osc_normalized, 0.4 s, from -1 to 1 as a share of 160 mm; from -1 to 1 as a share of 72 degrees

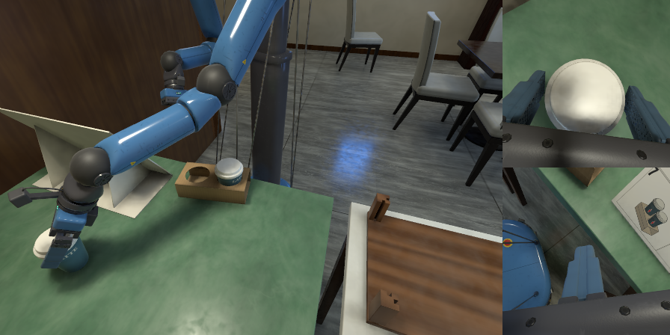R 308 -53 107, 36 49 -80, 93 -13 34, 0. L 763 150 87, 59 -25 -77, -39 -92 0, 94. Base. Camera 671 680 557, -54 -54 -65, -70 71 -2

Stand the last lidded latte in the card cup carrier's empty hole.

[0.000, 0.000, 0.000, 0.000, 0.000, 0.000, 0.99, 0.000, 0.000, 0.000, 0.000, 0.000, 0.000, -0.49, 0.000, 0.000, 0.000]
